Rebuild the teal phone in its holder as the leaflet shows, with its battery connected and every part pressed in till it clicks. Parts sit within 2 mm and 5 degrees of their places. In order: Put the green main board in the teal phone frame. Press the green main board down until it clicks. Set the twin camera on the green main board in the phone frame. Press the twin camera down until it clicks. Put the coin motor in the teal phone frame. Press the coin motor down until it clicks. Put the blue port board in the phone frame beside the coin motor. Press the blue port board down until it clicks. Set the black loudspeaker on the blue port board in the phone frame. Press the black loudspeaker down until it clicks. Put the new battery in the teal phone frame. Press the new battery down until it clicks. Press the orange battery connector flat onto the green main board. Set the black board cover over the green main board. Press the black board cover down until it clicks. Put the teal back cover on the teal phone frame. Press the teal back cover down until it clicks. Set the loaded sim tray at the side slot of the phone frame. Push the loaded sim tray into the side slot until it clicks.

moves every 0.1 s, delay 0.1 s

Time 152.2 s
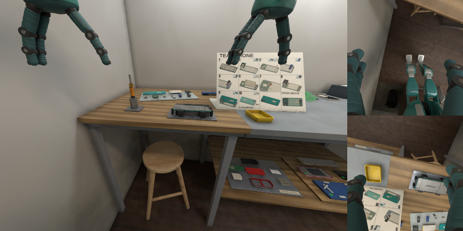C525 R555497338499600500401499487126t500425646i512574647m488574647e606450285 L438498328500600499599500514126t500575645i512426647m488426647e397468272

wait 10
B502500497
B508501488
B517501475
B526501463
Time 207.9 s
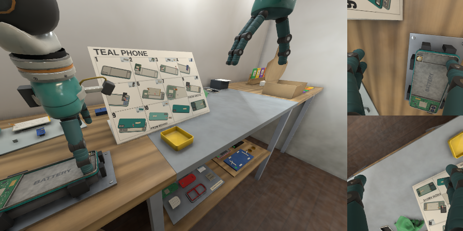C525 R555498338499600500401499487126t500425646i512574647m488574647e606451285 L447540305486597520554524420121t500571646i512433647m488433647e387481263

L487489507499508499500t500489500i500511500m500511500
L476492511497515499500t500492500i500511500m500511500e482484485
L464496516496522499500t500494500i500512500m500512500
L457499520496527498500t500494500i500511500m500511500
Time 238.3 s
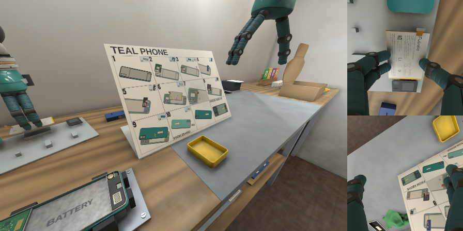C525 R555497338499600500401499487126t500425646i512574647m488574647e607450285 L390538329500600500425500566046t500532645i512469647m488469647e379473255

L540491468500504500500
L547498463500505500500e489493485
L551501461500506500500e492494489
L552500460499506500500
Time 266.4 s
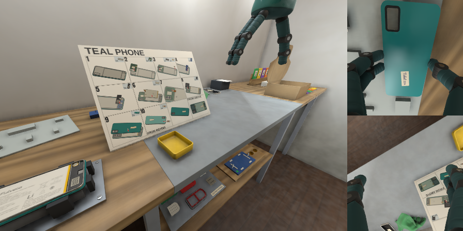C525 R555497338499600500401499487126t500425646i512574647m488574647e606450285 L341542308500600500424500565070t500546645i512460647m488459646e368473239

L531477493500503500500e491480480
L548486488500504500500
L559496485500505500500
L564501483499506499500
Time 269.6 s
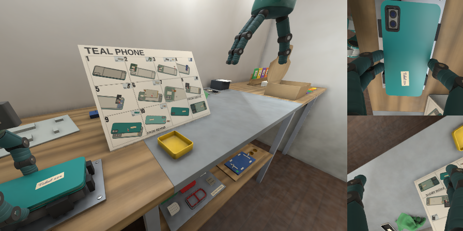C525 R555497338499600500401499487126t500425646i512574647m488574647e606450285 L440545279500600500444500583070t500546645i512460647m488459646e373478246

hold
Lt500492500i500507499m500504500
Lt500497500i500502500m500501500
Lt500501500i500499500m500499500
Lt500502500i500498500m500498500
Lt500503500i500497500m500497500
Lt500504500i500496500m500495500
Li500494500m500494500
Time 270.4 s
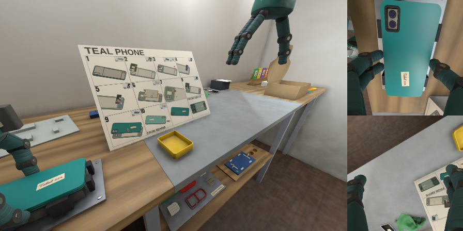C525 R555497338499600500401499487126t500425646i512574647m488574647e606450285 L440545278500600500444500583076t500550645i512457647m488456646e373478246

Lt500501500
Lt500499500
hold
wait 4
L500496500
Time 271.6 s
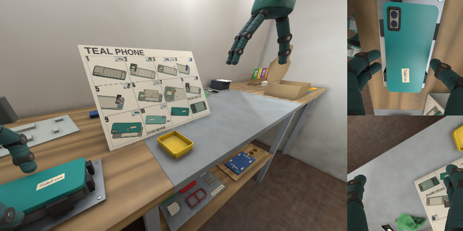C525 R555497338499600500401499487126t500425646i512574647m488574647e607450285 L440541278500600500444500583081t500550645i512452647m488452646e372476246

L511497484497500499500
L513500481497500498500
L513501481497500498500
L510503485
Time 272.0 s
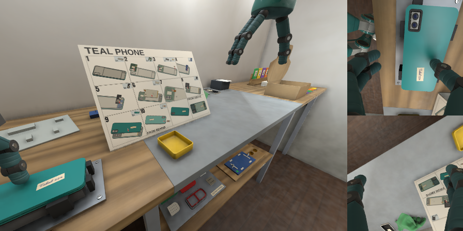C525 R555497338499600500401499487126t500425646i512574647m488574647e606450285 L446541269503600495444505582081t500550645i512452647m488452646e373478247

L506504491498500499500
L503506496
L501508498
L501510499
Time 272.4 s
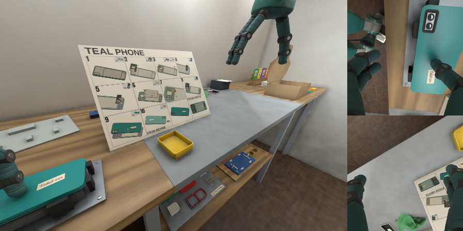C525 R555497338499600500401499487126t500425646i512574647m488574647e606450285 L447542268503600496443505582083t500552645i512452647m488452646e374479248

L500512499t500497501
hold
hold
L500510500t500496502
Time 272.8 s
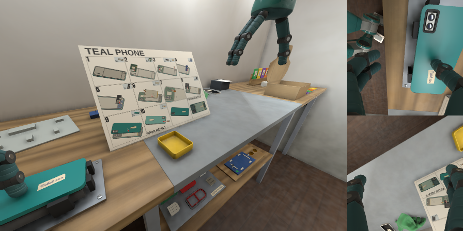C525 R555498338499600500401499487126t500425646i512574647m488574647e606451285 L447543268501600498443502582082t500551644i512452647m488452646e374480248

hold
L501509499t500496502
L501506499
L500500499t500496502
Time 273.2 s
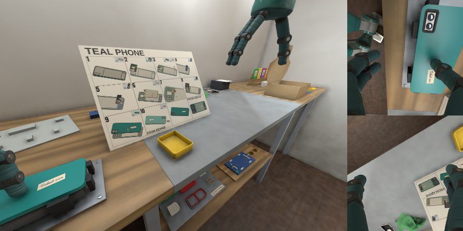C525 R555498338499600500401499487126t500425646i512574647m488574647e606450285 L447542268501600498443503582083t500551645i512452647m488452646e374480248

L500493499t500495502
L500486499
L500484500t500499499
L500488500t500502499
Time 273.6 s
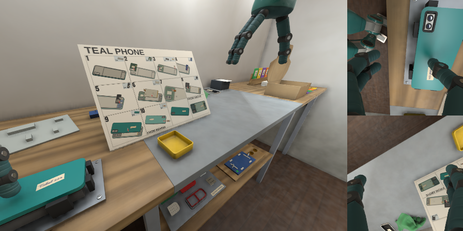C525 R555497338499600501401499487126t500425646i512574647m488574647e607450285 L447537268503600495444506582078t500547647i512452647m488452646e374476248

L500494501
Lt500502499
hold
hold
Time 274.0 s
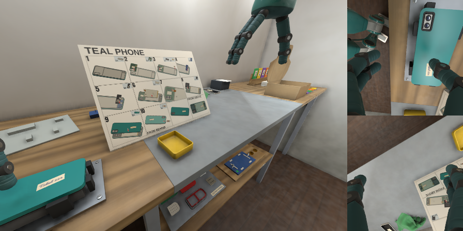C525 R555497338499600501401499487126t500425646i512574647m488574647e607450285 L447536268504600494444507582081t500549645i512452647m488451646e374475248

Lt500502500i500498500m500499500
Lt500508502i500492502m500492502
Lt500517502i500483502m500483502
Lt500518501i500479500m500479500
Lt500515499i500483498m500483498
Lt500511498i500490498
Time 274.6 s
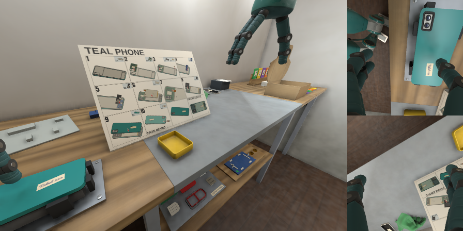C525 R555497338499600500401499487126t500425646i512574647m488574647e607450285 L447536268504600494444507582121t500569647i512431648m488431647e374475248

hold
Lm500498500
hold
L497500500t500491500i500509500m500510500
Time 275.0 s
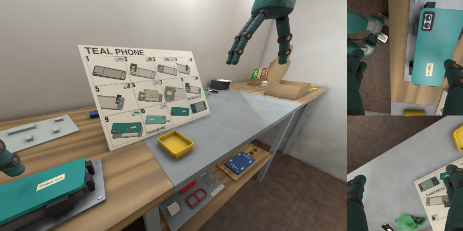C525 R555497338499600500401499487126t500425646i512574647m488574647e607450285 L447536268504600494444507582126t500575645i512426646m488426646e374475248

L491500502t500487500i500512500m500513500
L481500505500501500500i500512500m500511500
L470500509500502500500t500492500i500511500m500511500
L460500511500503500500t500493500i500511500m500512500
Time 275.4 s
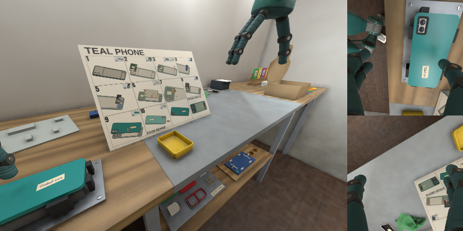C525 R555497338499600500401499487126t500425646i512574647m488574647e606450285 L441536269504600494444507583107t500563646i512439647m488439647e369472241

L453500513500503500500t500494500i500511500m500511500
L451500514500503500500t500494500i500511500m500511500
L450500514500503500500t500493499i500511496m500511495
L450500514500503500500t500493500i500512492m500512492
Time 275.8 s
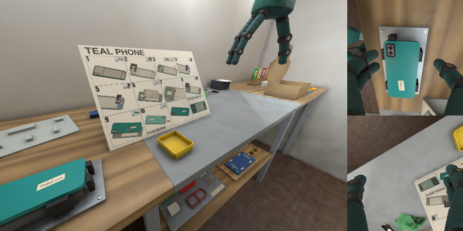C525 R555497338499600500401499487126t500425646i512574647m488574647e607450285 L421536275504600494448507585086t500555646i512452647m488452647e364464227

L451500514500503501500t500492500i500513486m500513486
L451500514500503501500t500491497i500512487m500512488
L450500515500503500500t500491494i500511492m500510492
L450500513500504500500t500491490i500510496m500510496
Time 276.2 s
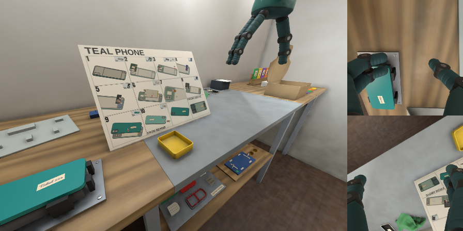C525 R555497338499600500401499487126t500425646i512574647m488574647e607450285 L399536281504600494452507587059t500545644i512469632m488469633e362460220

L450500511501504501500t500488487i500511499m500510499
L448500506501504501500t500489490i500511500m500511500
L443500499502503501500t500491494i500505500m500505500
L439500492503503502500t500494498i500504500m500505500
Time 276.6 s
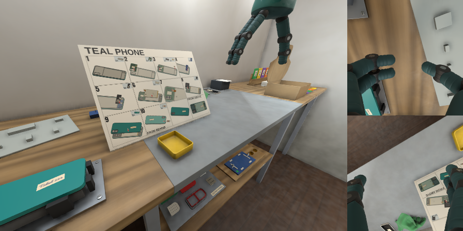C525 R555497338499600500401499487126t500425646i512574647m488574647e607450285 L376536285503600494457507590033t500531631i512481631m488481631e362458216

L438501487504504502500t500495499
L447507486504503502500t500494500m500502500
L462519490503502502500t500493500
L478524494t500494500e499504502
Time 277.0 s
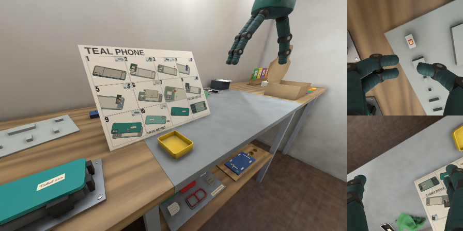C525 R555497338499600501401499487126t500425646i512574647m488574647e607450285 L352538280501600500460501592024t500524630i512483631m488484631e362456210

L491520498t500495500
L499511501t500498499i500503499m500502499
Lt500498500i500501500m500500499
L501501500t500497498i500503499m500503499
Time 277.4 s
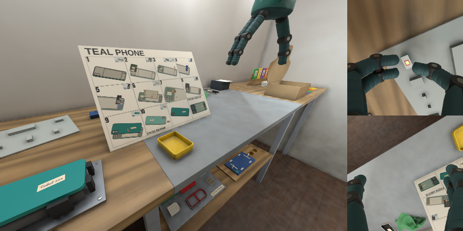C525 R555498338499600500401499487126t500425646i512574647m488574647e606451285 L348546279500600500461500592017t500519629i512484630m488484630e362458211

Lt500499500i500499500m500499500
hold
hold
Lm500499501
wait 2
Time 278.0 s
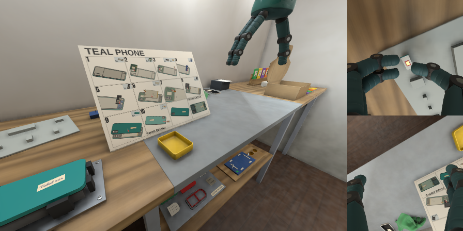C525 R555498338499600500401499487126t500425646i512574647m488574647e606451285 L348546279500600500461500592017t500517629i512484630m488483631e362458211

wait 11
L499502500
L499505500
L499510500
L500513500
L500513500
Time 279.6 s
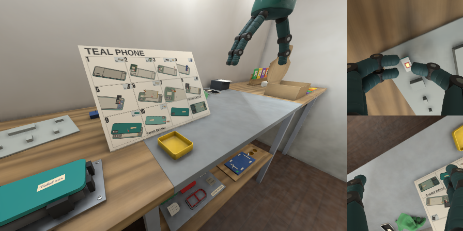C525 R555498338499600500401499487126t500425646i512574647m488574647e606451285 L348549279500600500461500592017t500517629i512484630m488483631e361460212

L499511500
L500508500
L500505500
L500502500
